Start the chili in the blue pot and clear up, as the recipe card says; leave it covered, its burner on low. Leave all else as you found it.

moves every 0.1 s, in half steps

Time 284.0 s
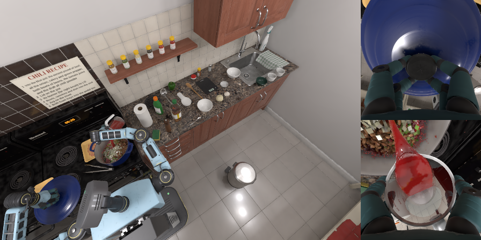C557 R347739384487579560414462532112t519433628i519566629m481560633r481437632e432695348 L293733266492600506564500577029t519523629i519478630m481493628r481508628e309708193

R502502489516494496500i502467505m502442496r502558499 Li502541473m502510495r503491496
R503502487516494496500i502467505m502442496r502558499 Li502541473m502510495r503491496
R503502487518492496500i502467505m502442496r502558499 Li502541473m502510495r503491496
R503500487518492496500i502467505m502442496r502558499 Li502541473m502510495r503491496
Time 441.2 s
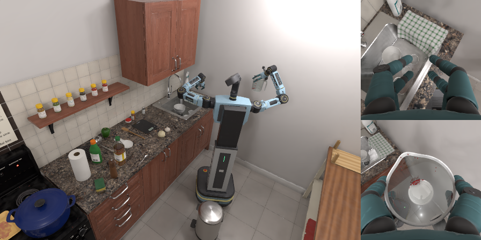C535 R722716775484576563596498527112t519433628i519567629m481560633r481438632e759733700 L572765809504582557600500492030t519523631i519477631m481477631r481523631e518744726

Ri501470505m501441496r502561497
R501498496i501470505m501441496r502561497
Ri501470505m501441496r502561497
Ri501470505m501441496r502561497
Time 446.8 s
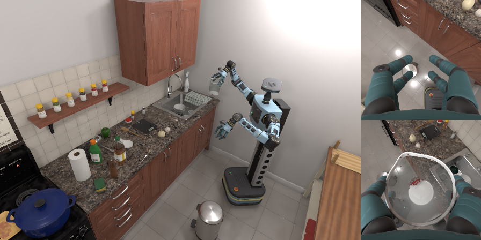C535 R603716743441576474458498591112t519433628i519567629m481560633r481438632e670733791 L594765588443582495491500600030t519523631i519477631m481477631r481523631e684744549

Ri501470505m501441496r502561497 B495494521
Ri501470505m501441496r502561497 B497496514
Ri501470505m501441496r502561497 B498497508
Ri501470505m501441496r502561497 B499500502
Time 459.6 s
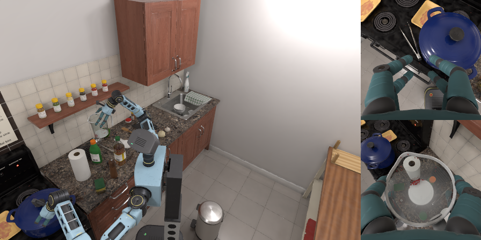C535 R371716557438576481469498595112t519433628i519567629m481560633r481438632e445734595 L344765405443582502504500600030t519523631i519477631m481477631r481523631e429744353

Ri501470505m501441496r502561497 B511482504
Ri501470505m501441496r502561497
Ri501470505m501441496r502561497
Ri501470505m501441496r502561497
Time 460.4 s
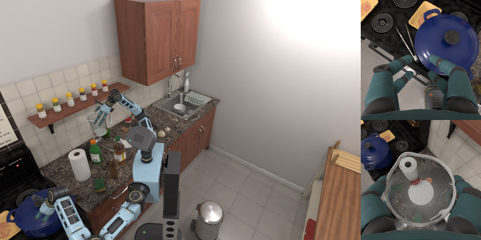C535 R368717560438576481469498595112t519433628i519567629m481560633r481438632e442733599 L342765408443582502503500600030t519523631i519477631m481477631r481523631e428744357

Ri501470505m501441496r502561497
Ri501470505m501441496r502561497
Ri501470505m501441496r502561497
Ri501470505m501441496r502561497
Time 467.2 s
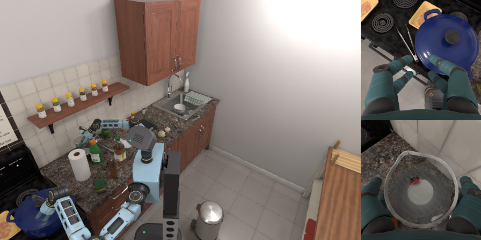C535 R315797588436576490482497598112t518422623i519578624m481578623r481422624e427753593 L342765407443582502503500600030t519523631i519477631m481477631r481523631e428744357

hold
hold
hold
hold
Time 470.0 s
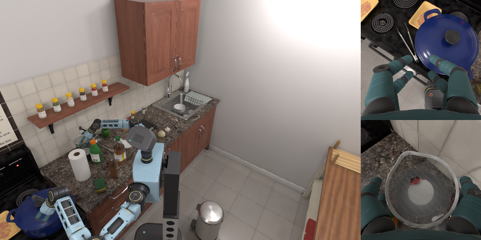C535 R315797588436576490482497598112t518422623i519578624m481578623r481422624e427753593 L342765407443582502503500600030t519523631i519477631m481477631r481523631e428744357

hold
hold
hold
hold
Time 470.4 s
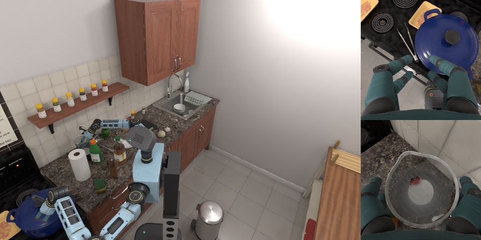C535 R315797588436576490482497598112t518422623i519578624m481578623r481422624e427753593 L342765407443582502503500600030t519523631i519477631m481477631r481523631e428744357

hold
hold
hold
hold
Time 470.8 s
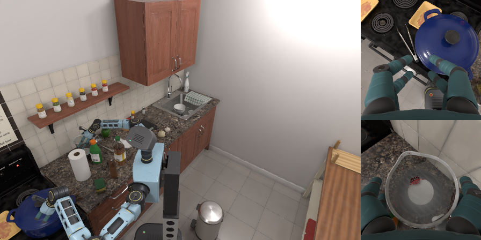C535 R315797588436576490482497598112t518422623i519578624m481578623r481422624e427753593 L342765407443582502503500600030t519523631i519477631m481477631r481523631e428744357

hold
hold
hold
hold
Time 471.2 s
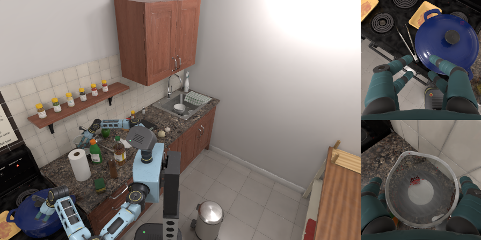C535 R315797588436576490482497598112t518422623i519578624m481578623r481422624e427753593 L342765407443582502503500600030t519523631i519477631m481477631r481523631e428744357

R502486498 L487488491507502493500
R502470498 L469474484515504485500
R502440498498500500500 L438454471526508472500
R505418493498502500500t500505503i500494504m500495503r500507504 L421444464533510466500
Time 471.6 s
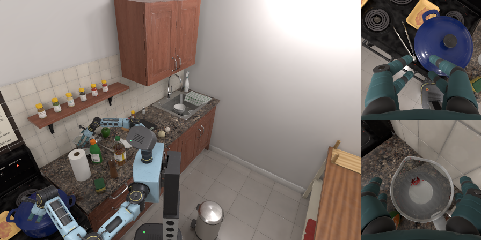C535 R315791588436576490482498598112t518422623i519578624m481578623r481422624e427752593 L336760404452587512505490599030t519523631i519477631m481477631r481523631e424743360

R513404474496506497500t500511507i500488507m500489507r500512507 L423444464533512468500
R528404451497510493500m500489507 L442456474527510475500
R553406437498508491500t500505503i500495503m500491505r500505503 L468472486517506487500
R577408440498506491500t500504502i500497502m500496502r500503502
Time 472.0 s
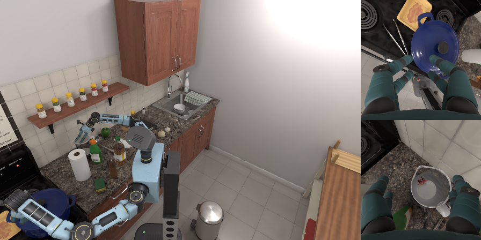C535 R320775580438578492486500599112t518432630i519568630m481567630r481432630e428747595 L326754401467590528508473596030t519523631i519477631m481477631r481523631e412739370

R598410450499500494500i500495502m500496502r500506502e546470523
R608412460499496496500t500512504i500481506m500483505r500519506e558476528
R613412467499492496500t500501500i500499500m500500501r500501500e560480526
R612412469499492496500t500498500m500503499r500496499
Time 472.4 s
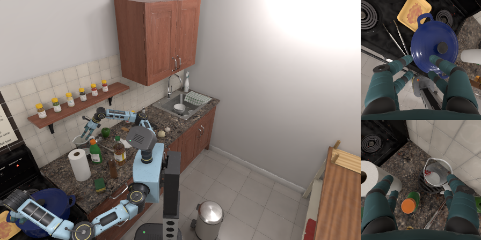C535 R338759573439579491485500599106t518438632i519560633m481561633r481441633e438743599 L326753400466590528508473596030t519523631i519477631m481477631r481523631e412738370

R612414471499492496500
R612414469501492496500
R612412469501490496500r500498499
R610414469501490496500i500501500
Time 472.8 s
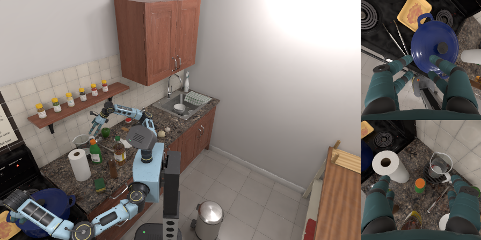C535 R356745568441580488480500598112t518434631i519565631m481566631r481434631e448740602 L326753400466590528508474596030t519523631i519477631m481477631r481523631e412738370

R593426475499492496500
R571444481499494496500
R543468488
hold
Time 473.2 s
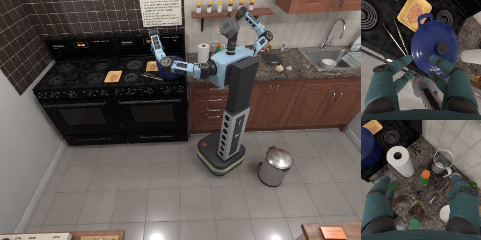C545 R602685737455580539566500575112t518434631i519566631m481566631r481434631e682688691 L444702676503590544583474549030t519523631i519477631m481477631r481523631e469687589

hold
hold
hold
hold
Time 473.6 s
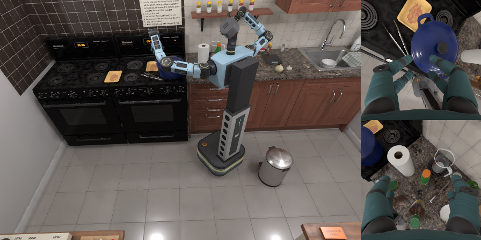C545 R602685737455581539566501575112t518434631i519566631m481566631r481434631e682688691 L444702676503590544583474549030t519523631i519477631m481477631r481523631e469687589

hold
B499500497
B499499492
B498498487
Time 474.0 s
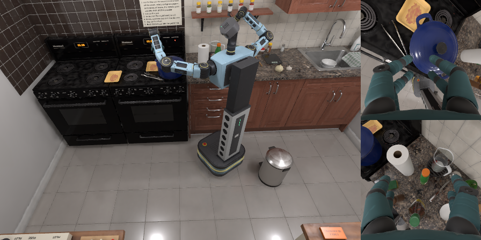C545 R604684736456581539567500574112t518434631i519566631m481566631r481434631e683688690 L445702678504590544584473548030t519523631i519477631m481477631r481523631e469687590

B497497482
B496497478
B495497472
B494496468
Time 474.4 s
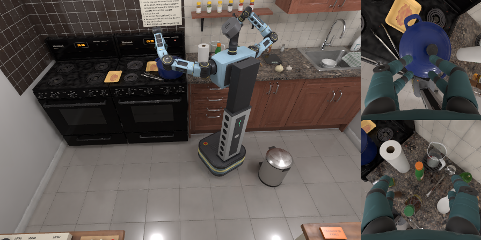C545 R616685735459581542572501569112t518434631i519566631m481566631r481434631e690688684 L454702688507590543587474542030t519523631i519477631m481477631r481523631e471687597

B493495463
B493494459
B492494454
B491494449
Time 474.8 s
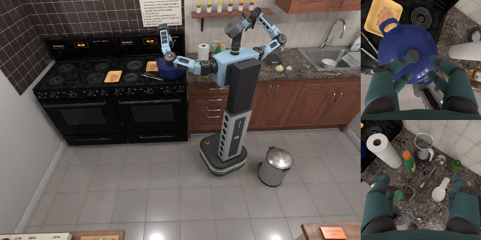C545 R637685730464581547580501560112t518434631i519566631m481566631r481434631e703688671 L470702703512590542591474531030t519523631i519477631m481477631r481523631e476687610

B490493445
B490493441
B489492438
B488492434
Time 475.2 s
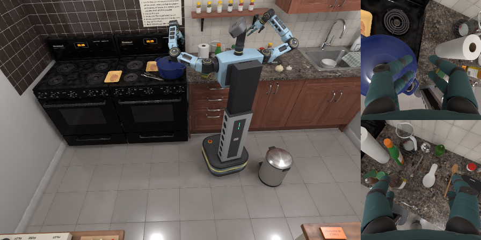C545 R664684719473581552589501545112t518434631i519566631m481566631r481434631e719688650 L495702720519590539595474515030t519523631i519477631m481477631r481523631e484687628

B487491431
B487491428
B487491425
B486491422
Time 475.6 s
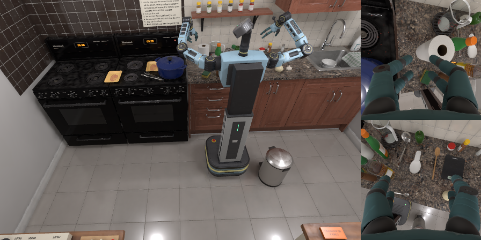C545 R695685699484581557597501526112t518434631i519566631m481566631r481434631e734688621 L530702736527590535596474495030t519523631i519477631m481477631r481523631e499687647

B485490419
B485490417
L500498494500500500500 B485490415
B484490413
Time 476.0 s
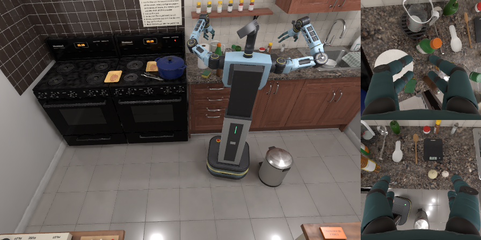C545 R723685669498581559600501502112t518434631i519566631m481566631r481434631e743688584 L572702744534590527592474472030t519523631i519477631m481477631r481523631e521687665

B484489411
L497498497 B484489410
B484489409
B483489409
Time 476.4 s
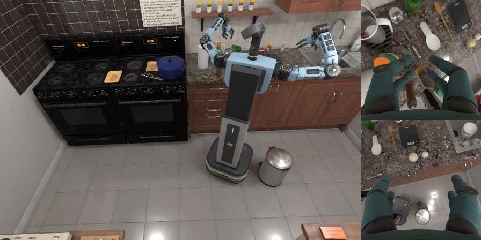C545 R746685630513581557597501476112t518434631i519566631m481566631r481434631e743688544 L619702742540590517582474449030t519523631i519477631m481477631r481523631e549687678

B483489408
B483489408
B483489408
B483489409
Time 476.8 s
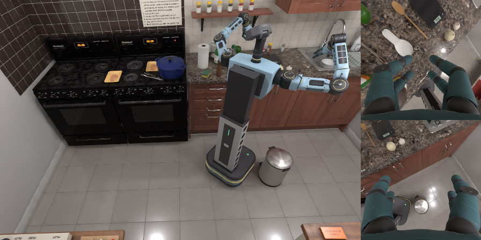C545 R757685585528581552588501452112t518434631i519566631m481566631r481434631e732688503 L663702727543590506566474429030t519523631i519477631m481477631r481523631e580687683

B484489410
B484489410
B484489411
B484490413
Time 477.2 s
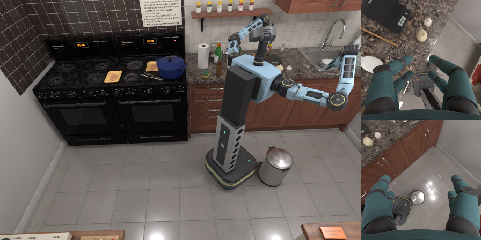C545 R757685541540581543572501431112t518434631i519566631m481566631r481434631e711688467 L702702701543590495546474415030t519523631i519477631m481477631r481523631e610687681

B484490415
B485490417
B485490419
B486491422
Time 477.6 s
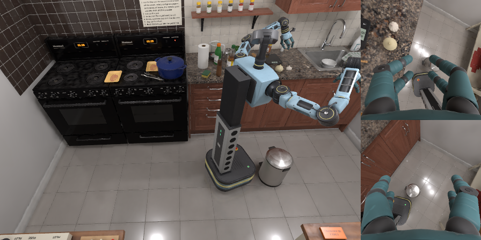C545 R746685501549581532554501416112t518434631i519566631m481566631r481434631e684688440 L731702670541590485524474407030t519523631i519477631m481477631r481523631e637687672

B486491424
B487491427
B488491431
B489492434
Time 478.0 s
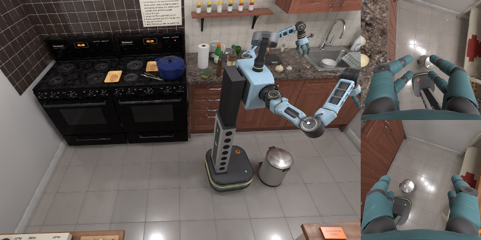C545 R729685470555581522536501407112t518434631i519566631m481566631r481434631e655688422 L749702638537590477505474404030t519523631i519477631m481477631r481523631e658687658

B489492438
B489493441
B490493445
B491494449
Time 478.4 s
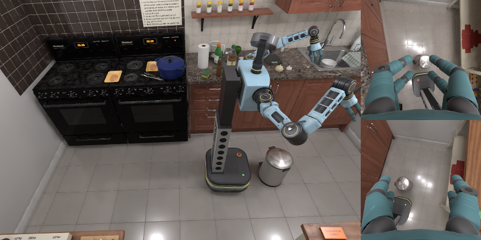C545 R711685447558581512519501402112t518434631i519566631m481566631r481434631e630688413 L759702609533590471488474404030t519523631i519477631m481477631r481523631e673687644

B492494454
B493495459
B494495463
B494496467
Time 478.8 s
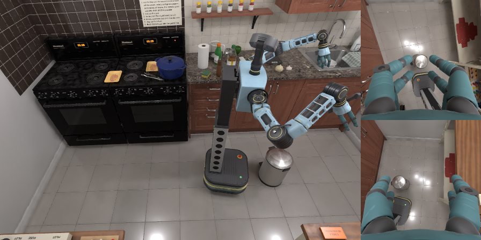C545 R699685434559581506509501400112t518434631i519566631m481566631r481434631e611688408 L763702591529590468479474406030t519523631i519477631m481477631r481523631e682687633

B495496472
B496497477
B497497482
B498498487
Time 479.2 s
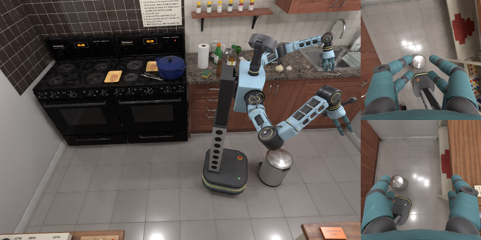C545 R688685426559581502502501400112t518434631i519566631m481566631r481434631e600688407 L764702578527590466472474408030t519523631i519477631m481477631r481523631e687687626

B499499492
hold
hold
hold
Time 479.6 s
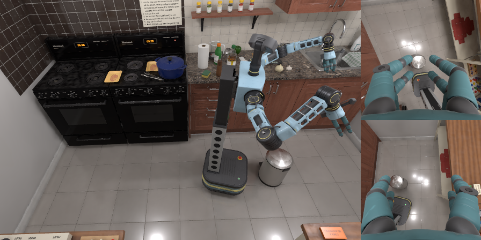C545 R687685425559581501501501400112t518434631i519566631m481566631r481434631e598688406 L765702576527590466471474408030t519523631i519477631m481477631r481523631e688687624

hold
hold
hold
hold
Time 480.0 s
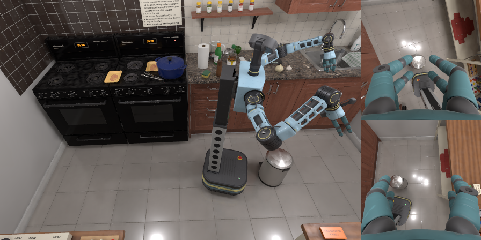C545 R687685425559581501501501400112t518434631i519566631m481566631r481434631e598688407 L765702576527590466471474408030t519523631i519477631m481477631r481523631e688687625

R499504501 L499504501
R499510501e503510500 L499510501e503510497
R499518501e503520500 L497518500e503520497
R497526500e503530500 L496526501e502530496
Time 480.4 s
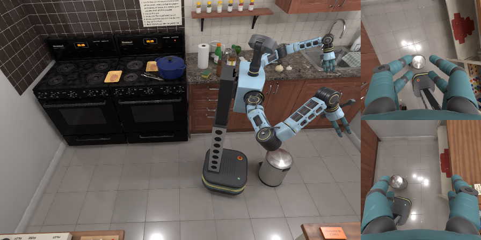C545 R687687426559581501501501400112t518434631i519566631m481566631r481434631e598689406 L765704576527590466471474408030t519523631i519477631m481477631r481523631e688688625

R497534500e503536500 L497534500e502536496
R496542501e503544500 L499542501e502544496
R497548503e503550500 L497548500e501548499
R497556503e500554500 L496556501e500554500
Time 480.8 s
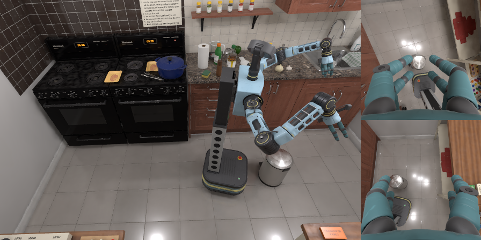C545 R687694426559581501501501400112t518434631i519566631m481566631r481434631e598696406 L765712576527590466471474408030t519523631i519477631m481477631r481523631e688695625

R499562501e497556500 L496564501e499558501
R497564500e497558500 L499564501e500560500
R497562500e499558499 L499560501e501560499
R497550500e503550500 L499548501e503550497
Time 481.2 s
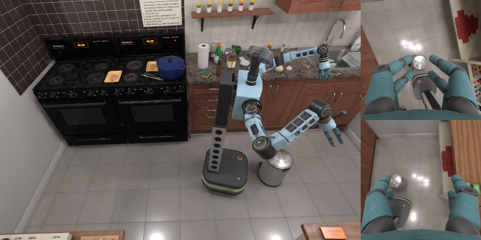C545 R687705425559581501501501400112t518434631i519566631m481566631r481434631e597706406 L765723576527590466471474408030t519523631i519477631m481477631r481523631e688706625

R499544501e503544500 L497542500e503544497
R499538501e503540500 L499540501e500542497
R497542503e503544500 L499542501e502544496
R497546500e503548500 L499548501e500548497
